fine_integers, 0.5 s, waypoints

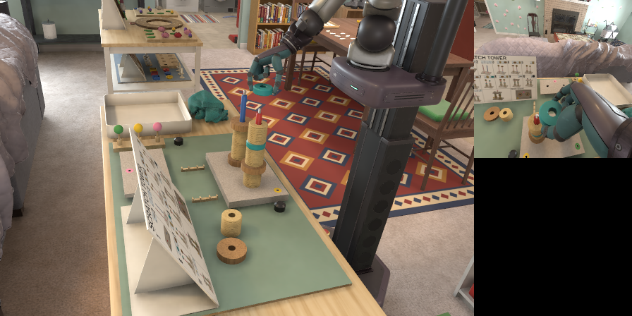R 438 40 357, 21 42 -88, 89 -45 -1, 35, tips 15 12 124, 15 79 125, 7 45 63, -10 43 56, -22 42 51. Base. Camera 881 1063 773, -30 -81 -51, -95 31 8
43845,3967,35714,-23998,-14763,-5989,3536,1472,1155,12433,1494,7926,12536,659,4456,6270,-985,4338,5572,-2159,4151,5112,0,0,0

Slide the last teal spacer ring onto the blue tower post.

45163,-6786,35064,-24864,-13715,-6140,2022,1516,2565,12259,1612,6545,12350,659,4458,6261,-997,4365,5544,-2119,4155,5128,-7,-1,0
